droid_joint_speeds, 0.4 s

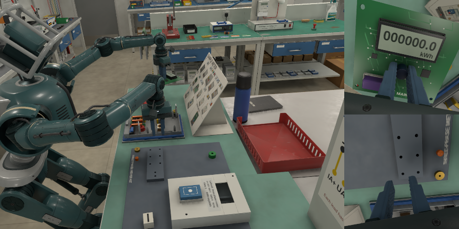R joints 110 35 -101 91 -73 90 -36, 491 -158 130, 0 1 -100, -100 0 0, 25. L joints 113 37 -115 53 111 -93 35, 588 355 151, 0 0 -100, 39 -92 1, 17. Torso joints 266. Base. Camera 420 -1019 710, 13 85 -51, 98 -18 -5

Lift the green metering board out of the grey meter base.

[-0.03, -0.44, 0.12, 0.05, 0.02, -0.04, -0.71, 0.78, -0.27, -0.10, 0.01, -0.75, -0.03, 0.00, -0.33, 1.00, 0.000, 0.000, 0.000, 0.000]
